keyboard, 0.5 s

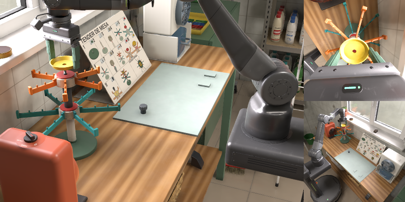R -270 535 1214, 0 100 0, -86 0 52, 88. Base. Camera 859, 0 49 87, 100 -1 0

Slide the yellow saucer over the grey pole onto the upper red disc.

> f11 x10
